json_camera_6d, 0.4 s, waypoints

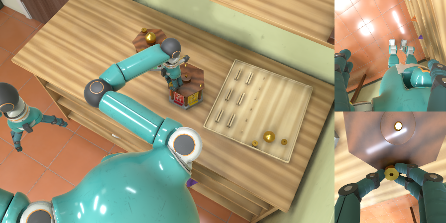R 18 -117 1305, 2 45 89, 62 70 -37, 13, tips 0 -16 145, 12 16 146, -12 14 146. L -392 71 966, 3 45 89, 88 -43 19, 126, tips 0 75 145, 12 -74 147, -12 -74 147. Base. Camera 1257, -3 -45 -89
{"right": {"position": [0.018, -0.117, 1.305], "rotation": [0.785, -0.560, 0.265, 0.619, 0.695, -0.365], "gripper": 0.013, "thumb": [0.000, -0.016, 0.145], "index": [0.012, 0.016, 0.146], "middle": [-0.012, 0.014, 0.146]}, "left": {"position": [-0.392, 0.071, 0.966], "rotation": [-0.470, -0.782, 0.410, 0.882, -0.432, 0.187], "gripper": 0.126, "thumb": [0.000, 0.075, 0.145], "index": [0.012, -0.074, 0.147], "middle": [-0.012, -0.074, 0.147]}, "base": [0.000, 0.000, 0.000]}

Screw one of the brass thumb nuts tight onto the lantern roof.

{"right": {"position": [0.020, -0.116, 1.304], "rotation": [0.979, 0.172, -0.107, -0.202, 0.877, -0.436], "gripper": 0.001, "thumb": [0.000, -0.002, 0.140], "index": [0.012, 0.005, 0.142], "middle": [-0.012, 0.003, 0.142]}, "left": {"position": [-0.392, 0.071, 0.966], "rotation": [-0.469, -0.781, 0.411, 0.883, -0.432, 0.185], "gripper": 0.126, "thumb": [0.000, 0.075, 0.145], "index": [0.012, -0.074, 0.147], "middle": [-0.012, -0.074, 0.147]}, "base": [0.000, 0.000, 0.000]}
